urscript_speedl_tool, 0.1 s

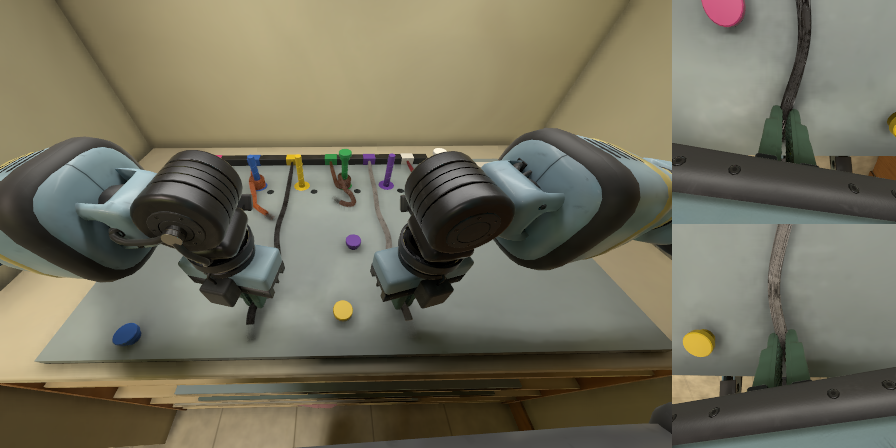R 106 345 156, 0 100 1, 97 0 26, 6. L -129 344 158, 0 100 1, 98 0 -20, 6. Base. Head -3 47. Camera 1194, 0 73 68, 100 0 0

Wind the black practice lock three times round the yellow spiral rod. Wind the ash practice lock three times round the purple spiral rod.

speedl(in_tool([0.146, 0.037, -0.137, -0.07, 0.38, 0.11]), a=5) # right
rq_move(255) # right
speedl(in_tool([0.127, -0.028, -0.125, 0.03, 0.51, -0.04]), a=5) # left
rq_move(255) # left
set_base([0.000, 0.000, 0.00])
set_head([0.00, 0.00])
